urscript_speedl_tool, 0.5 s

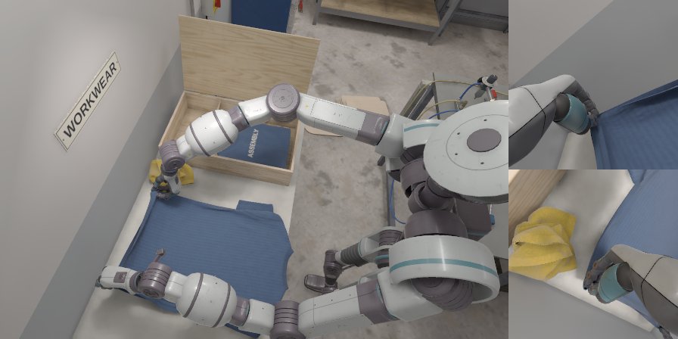R -340 1178 646, -79 61 -4, 60 76 -25, 0, tips 22 55 151, 37 65 154, 6 66 153. L -417 1174 269, -34 94 2, 94 34 -6, 0, tips 21 -55 151, 29 -70 154, 5 -68 153. Base. Camera 2146, 5 84 54, 100 -6 0

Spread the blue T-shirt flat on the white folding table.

speedl(in_tool([0.013, 0.046, 0.035, -0.05, 0.07, -0.02]), a=5) # right
rq_move(255) # right
set_thumb([0.000, 0.000, 0.000]) # right
set_index([0.000, 0.000, 0.000]) # right
set_middle([0.000, 0.000, 0.000]) # right
speedl(in_tool([-0.007, 0.018, 0.066, 0.37, -0.02, -0.01]), a=5) # left
rq_move(255) # left
set_thumb([0.000, 0.000, 0.000]) # left
set_index([0.000, 0.000, 0.000]) # left
set_middle([0.000, 0.000, 0.000]) # left
set_base([0.000, 0.000, 0.000])
